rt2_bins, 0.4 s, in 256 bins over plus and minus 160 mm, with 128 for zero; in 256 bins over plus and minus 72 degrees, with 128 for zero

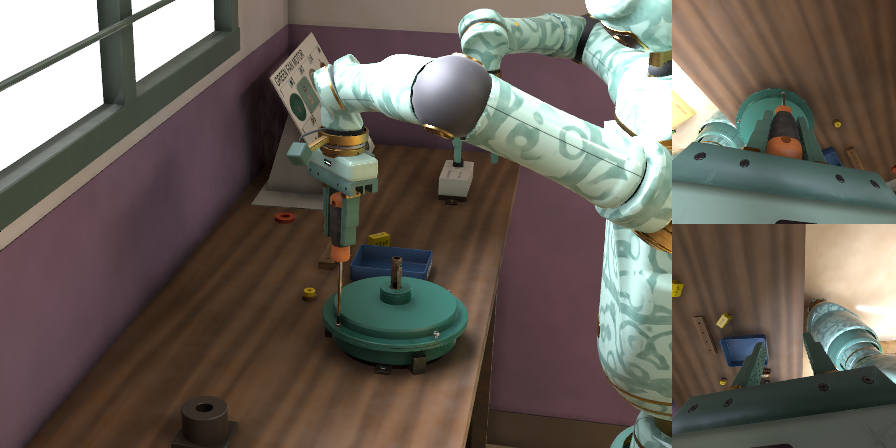R 381 -310 191, 0 0 -100, -99 -17 0, 52. L 534 117 202, 2 2 -100, 70 -71 0, 32. Base. Camera 243 1558 801, 19 -91 -37, -98 -21 1

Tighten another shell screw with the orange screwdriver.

0 128 128 128 128 128 128 134 127 126 128 128 130 40 203 128 128 128
